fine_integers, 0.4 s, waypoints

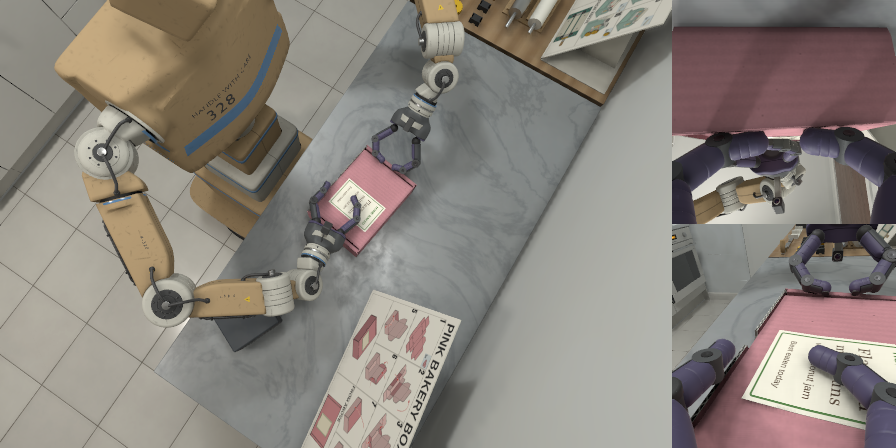R 407 -55 82, -17 96 -24, 98 15 -9, 53, tips 0 -44 148, 0 25 145. L 454 63 76, 1 -82 -57, 100 -2 3, 20, tips 0 19 130, 0 -18 131. Base. Camera 533 -279 1068, -10 16 -98, 84 55 0
40688,-5525,8159,-12926,-14014,-9050,5333,0,-4450,14828,0,2544,14477,45432,6301,7613,16644,16113,-8298,1993,0,1857,13002,0,-1796,13059,0,0,0

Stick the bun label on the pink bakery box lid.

40742,-5619,8660,-13512,-14157,-8809,4715,0,-3280,13226,0,2809,13043,45447,6403,7138,16673,16121,-8255,2162,0,1889,13069,0,-1838,13162,4,-2,0
